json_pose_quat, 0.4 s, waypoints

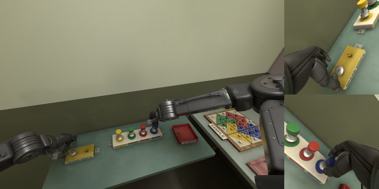R 515 -196 844, -3 0 -100, 100 3 -3, 33, tips 13 17 105, 20 62 106, 5 62 106, -9 35 52, -19 33 46. L 504 217 817, 0 0 -100, -92 40 0, 23, tips 13 -14 90, 14 -64 92, 5 -37 62, -8 -34 55, -18 -33 50. Base. Camera 139 -24 1321, 80 -22 -56, -27 -96 0
{"right": {"position": [0.515, -0.196, 0.844], "rotation": [0.010, -0.696, -0.718, 0.011], "gripper": 0.033, "thumb": [0.013, 0.017, 0.105], "index": [0.020, 0.062, 0.106], "middle": [0.005, 0.062, 0.106], "ring": [-0.009, 0.035, 0.052], "little": [-0.019, 0.033, 0.046]}, "left": {"position": [0.504, 0.217, 0.817], "rotation": [0.001, 0.548, -0.836, 0.001], "gripper": 0.023, "thumb": [0.013, -0.014, 0.090], "index": [0.014, -0.064, 0.092], "middle": [0.005, -0.037, 0.062], "ring": [-0.008, -0.034, 0.055], "little": [-0.018, -0.033, 0.050]}, "base": [0.000, 0.000, 0.000]}

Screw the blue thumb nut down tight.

{"right": {"position": [0.516, -0.200, 0.845], "rotation": [0.002, -0.321, -0.947, 0.003], "index": [0.020, 0.063, 0.106], "ring": [-0.009, 0.034, 0.055], "little": [-0.018, 0.033, 0.048]}, "left": {"gripper": 0.024, "thumb": [0.013, -0.014, 0.091], "index": [0.013, -0.064, 0.092]}}
